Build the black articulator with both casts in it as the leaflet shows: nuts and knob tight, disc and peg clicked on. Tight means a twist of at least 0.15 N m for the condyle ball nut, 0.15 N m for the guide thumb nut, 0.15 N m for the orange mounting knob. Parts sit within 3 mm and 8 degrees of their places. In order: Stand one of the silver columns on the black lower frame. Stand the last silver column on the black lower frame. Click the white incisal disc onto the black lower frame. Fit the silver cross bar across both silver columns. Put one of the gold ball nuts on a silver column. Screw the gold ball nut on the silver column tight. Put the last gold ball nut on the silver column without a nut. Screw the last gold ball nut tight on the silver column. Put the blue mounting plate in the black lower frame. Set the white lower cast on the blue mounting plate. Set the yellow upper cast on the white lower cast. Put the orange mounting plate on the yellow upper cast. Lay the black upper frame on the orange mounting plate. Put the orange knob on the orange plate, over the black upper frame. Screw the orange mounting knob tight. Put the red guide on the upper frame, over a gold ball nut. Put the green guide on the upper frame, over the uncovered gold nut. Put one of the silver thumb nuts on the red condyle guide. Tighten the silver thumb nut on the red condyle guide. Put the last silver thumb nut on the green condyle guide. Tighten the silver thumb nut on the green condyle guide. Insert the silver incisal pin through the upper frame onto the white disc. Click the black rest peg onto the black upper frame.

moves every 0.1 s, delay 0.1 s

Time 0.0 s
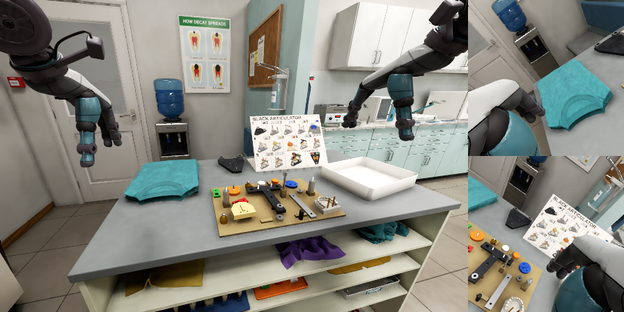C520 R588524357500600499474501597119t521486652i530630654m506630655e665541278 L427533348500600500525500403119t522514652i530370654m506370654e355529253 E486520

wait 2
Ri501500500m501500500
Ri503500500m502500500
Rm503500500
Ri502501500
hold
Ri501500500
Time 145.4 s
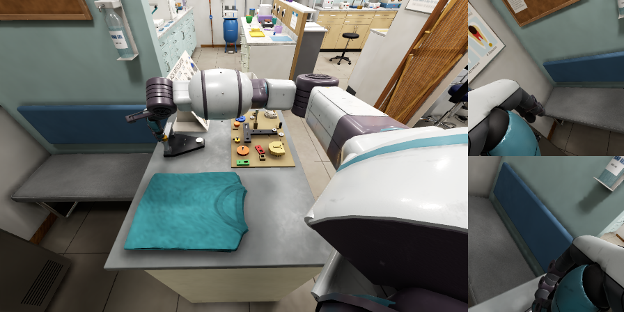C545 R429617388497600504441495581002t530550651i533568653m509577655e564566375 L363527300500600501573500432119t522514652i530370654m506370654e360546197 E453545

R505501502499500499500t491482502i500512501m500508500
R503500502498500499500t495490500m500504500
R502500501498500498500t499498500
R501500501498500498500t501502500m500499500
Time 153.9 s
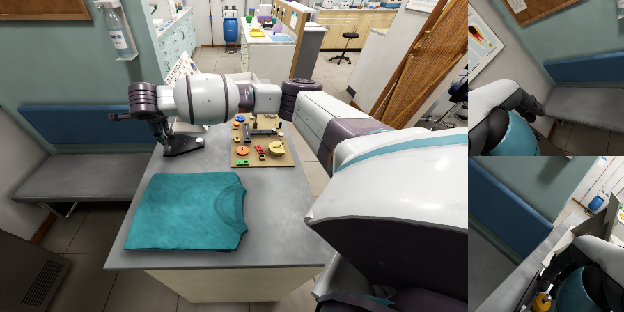C545 R431617389499600504479495598032t522532653i534585654m509584655e553569375 L363527300500600501573501432119t522514652i530370654m506370654e359546196 E453545

hold
R500490500
R500475499
R505473501500496500500
R514486503500488500500
R522499507500482500500
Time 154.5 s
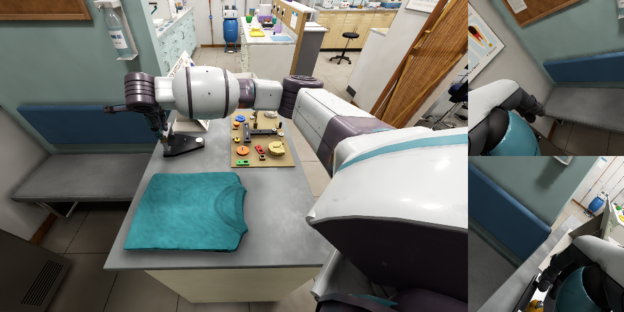C545 R432610389499600505478495597032t521532653i534584654m509584655e554567375 L363527300500600501573501432119t522514652i530370654m506370654e359546196 E453545

R525503507499480500500e546490497
R525504508499480500500e545489495
R524505507499480500500e544490494
R523505506499480500500e543491492
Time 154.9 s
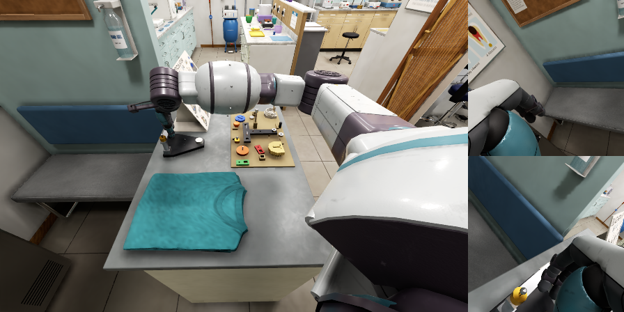C546 R441611391499600504453496588032t521532653i533584654m509584655e570563374 L363527300500600501573501432119t522514652i530370654m506370654e359546196 E453545

R524506506499480500500e541491491
R524504507499479500500
R525506507499479500500
R524504507499480500500
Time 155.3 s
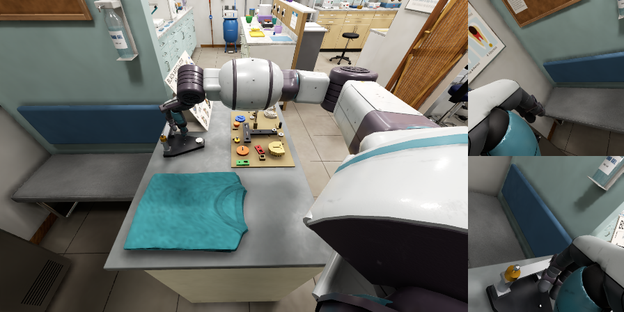C545 R450613394498600503431497572032t521532653i533584654m509584655e586560371 L363527300500600501573501432119t522514652i530370654m506370654e359546196 E453545

R524504507499480500500
R524505507499480500500
R524505507499480500500
R524505507499480500500
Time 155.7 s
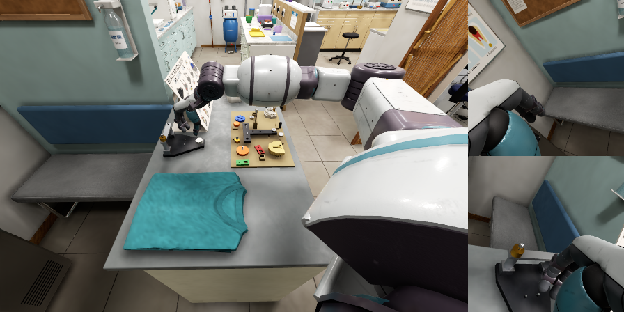C545 R460614396498600502413497550032t521532653i533584654m509584655e598556367 L363527300500600501573501432119t522514652i530370654m506370654e359546196 E453545

R524505507499480500500
R524505507499480499500
R524505507499480499500
R523505507499479499500
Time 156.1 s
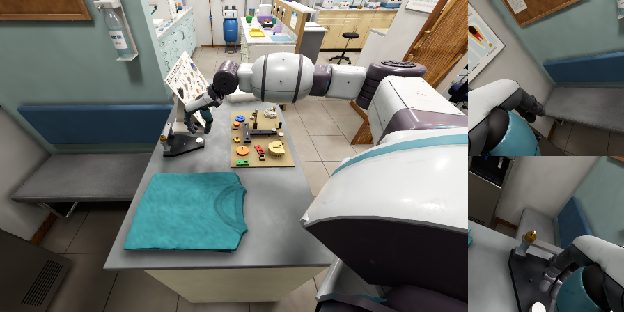C545 R469616399498600501403498524032t521532653i533584654m509584655e605554364 L363527300500600501573501432119t522514652i530370654m506370654e359546196 E453545

R524505507499479499500
R524505506499480499500
R524505506499480499500
R523505507499480499500
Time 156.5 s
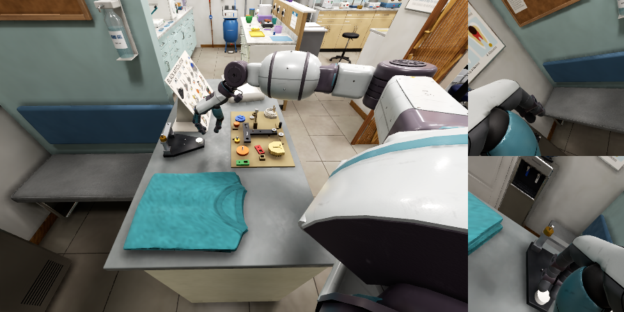C545 R479618401499600501400499495032t521532653i533584654m509584655e609553362 L363527300500600501573501432119t522514652i530370654m506370654e359546196 E453545

R523505507499480499500
R523506507499480499500
R524506507500480499500e497499502
R523506506500480499500
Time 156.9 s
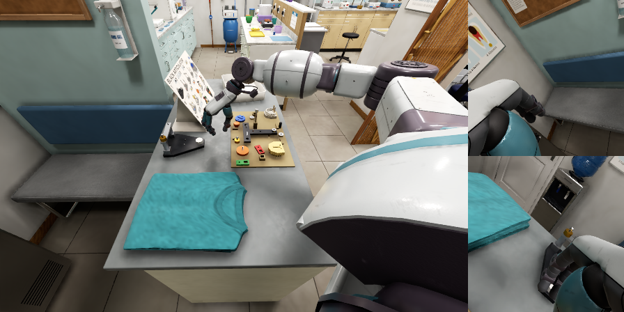C545 R488619404499600500405499468032t521532653i533584654m509584655e609553362 L363527300500600501573501432119t522514652i530370654m506370654e359546196 E453545

R523506506500479498500
R523507506499479498500
R523508506499480498500
R522509506500480499500
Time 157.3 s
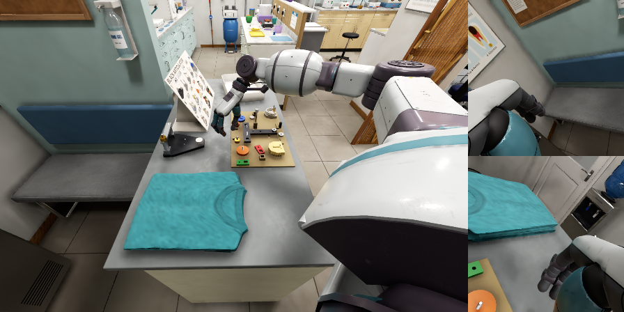C545 R497621407499600500418500442032t521532653i533584654m509584655e608554362 L363527300500600501573501432119t522514652i530370654m506370654e359546197 E453545

R522511506500480499500
R518514505500484498500
R513517504500491498500
R507515502500496498500
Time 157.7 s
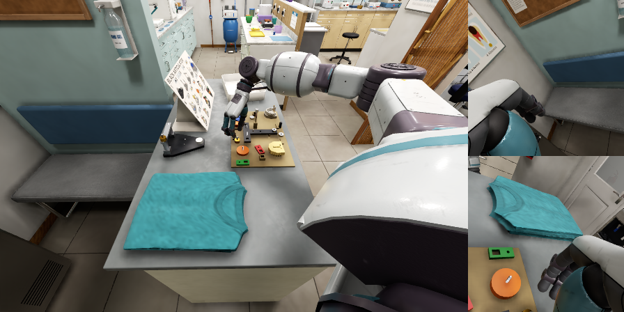C545 R506625409499600500436500423032t521532653i533584654m509584655e605556363 L363527300500600501573501432119t522514652i530370654m506370654e359546196 E453545

hold
hold
hold
hold
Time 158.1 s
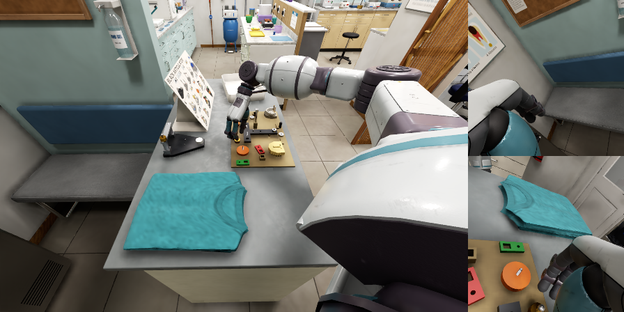C546 R508629409501600500439501421032t521532653i533584654m509584655e604557364 L363527300500600501573501432119t522514652i530370654m506370654e359546196 E453545

R499511500
R498521500
R498524500
R499517501500501501500
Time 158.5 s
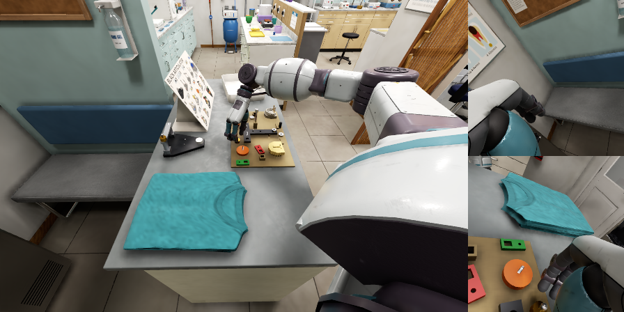C545 R507633409501600500439501421032t521532653i533584654m509584655e603558364 L363527300500600501573501432119t522514652i530370654m506370654e359546197 E453545

R499508500
hold
hold
R500501500
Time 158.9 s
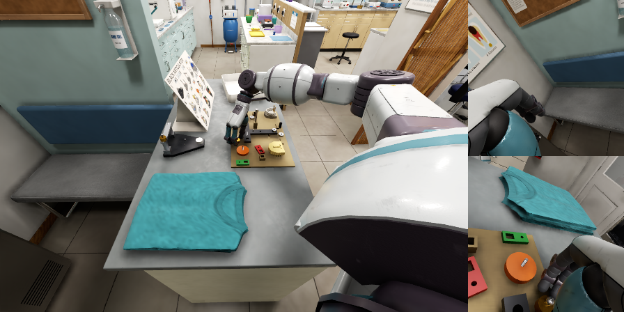C545 R507637409500600500438500422032t521532653i533584654m509584654e603560364 L363527300500600501573501432119t522514652i530370654m506370654e359546197 E453545

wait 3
R500500500t500501500i500499500m500498500
Rt500504500i500496500m500495500
Rm500495500
Rt500504500i500496500m500495500
Rt500499500i500496500m500495500
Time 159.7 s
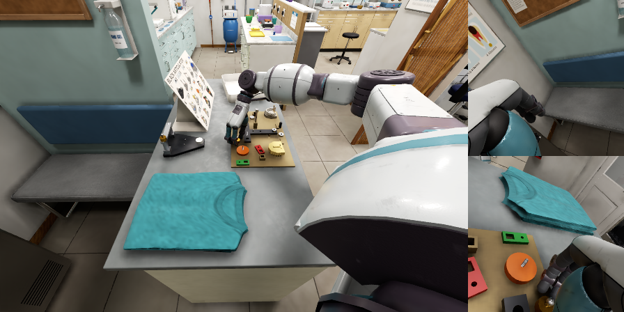C545 R507637409500600500438500421026t522534653i534582654m509580655e603559364 L363527300500600501573501432119t522514652i530370654m506370654e359546197 E453545

Ri500496500m500495500
Ri500496500m500499500
Ri500495500m500501500
Ri500495500
